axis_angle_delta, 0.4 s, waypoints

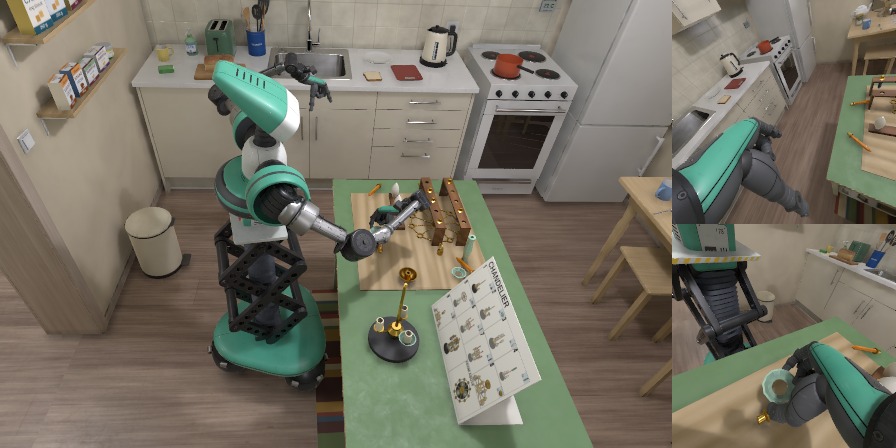R 426 -114 97, -37 -19 -91, -41 91 -2, 33, tips 15 14 125, 16 79 125, 6 44 74, -10 40 66, -21 39 59. L 325 405 381, 13 -23 -97, -86 -51 1, 71, tips 15 12 123, 15 -104 124, 6 -44 74, -10 -40 66, -21 -39 59. Base. Camera -110 -1261 1278, 22 70 -68, 96 -27 4

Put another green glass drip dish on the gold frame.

right position: 1.2 -6.8 3.4; rotation: -0.06 0.02 1.00 18.1; gripper: 3.2; thumb: -0.1 0.1 0.0; index: -0.1 -0.1 0.1; middle: 0.0 0.0 0.0; ring: 0.0 0.0 0.0; little: 0.0 0.0 0.0
left position: 0.0 0.0 0.0; gripper: 7.1; thumb: 0.0 0.0 0.0; index: 0.0 -0.2 0.0; middle: 0.0 0.0 0.0; ring: 0.0 0.0 0.0; little: 0.0 0.0 0.0
base: 0.0 0.0 0.0
